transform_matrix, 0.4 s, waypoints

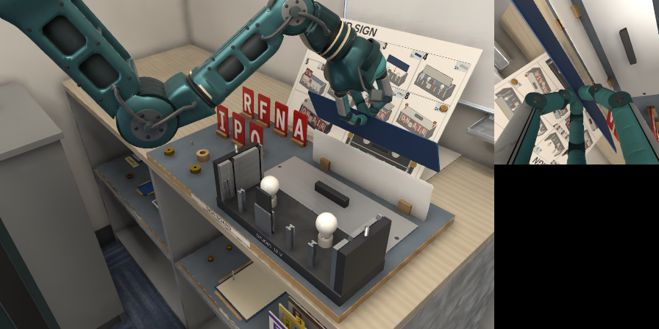R 610 -48 201, 40 13 -91, -70 68 -21, 0, tips 0 -6 151, 9 5 151, -6 3 151. Base. Camera 201 -598 555, 25 78 -57, 94 -34 -6
matrix: -0.586 -0.705 0.400 0.610 -0.724 0.677 0.133 -0.048 -0.365 -0.212 -0.907 0.201; gripper: 0.000; thumb: 0.000 -0.006 0.151; index: 0.009 0.005 0.151; middle: -0.006 0.003 0.151
base: 0.000 0.000 0.000

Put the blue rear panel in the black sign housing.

matrix: -0.592 -0.707 0.387 0.535 -0.724 0.677 0.130 -0.072 -0.355 -0.203 -0.913 0.241; gripper: 0.013; thumb: 0.000 0.011 0.140; index: -0.014 -0.008 0.135; middle: 0.016 -0.009 0.134
